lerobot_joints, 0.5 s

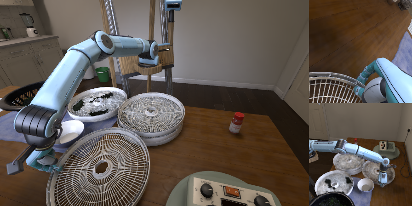R joints 60 72 28 46 127 -73 -91, 683 -692 36, 3 29 -96, -52 -81 -26, 5, tips 15 38 123, 18 57 124, 8 58 123, -10 42 56, -22 41 51. Torso joints 585. Camera 1125 -535 500, -73 42 -54, 51 86 -2
{"j1.pos": 60.2, "j2.pos": 72.2, "j3.pos": 28.4, "j4.pos": 45.7, "j5.pos": 126.9, "j6.pos": -72.7, "j7.pos": -91.0, "grip.pos": 5, "thumb_x.pos": 14.7, "thumb_y.pos": 37.7, "thumb_z.pos": 122.7, "index_x.pos": 18.3, "index_y.pos": 57.5, "index_z.pos": 124.2, "middle_x.pos": 7.7, "middle_y.pos": 57.7, "middle_z.pos": 123.2, "ring_x.pos": -10.0, "ring_y.pos": 42.3, "ring_z.pos": 56.0, "little_x.pos": -21.7, "little_y.pos": 41.4, "little_z.pos": 51.1, "t1.pos": 584.6}

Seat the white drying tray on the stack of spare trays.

{"j1.pos": 64.7, "j2.pos": 66.9, "j3.pos": 33.0, "j4.pos": 47.3, "j5.pos": 134.6, "j6.pos": -72.0, "j7.pos": -95.1, "grip.pos": 0, "thumb_x.pos": 20.7, "thumb_y.pos": 75.7, "thumb_z.pos": 99.8, "index_x.pos": 19.6, "index_y.pos": 38.3, "index_z.pos": 114.6, "middle_x.pos": 5.5, "middle_y.pos": 41.6, "middle_z.pos": 114.4, "ring_x.pos": -10.0, "ring_y.pos": 43.2, "ring_z.pos": 55.5, "little_x.pos": -21.3, "little_y.pos": 41.3, "little_z.pos": 51.2, "t1.pos": 584.7}
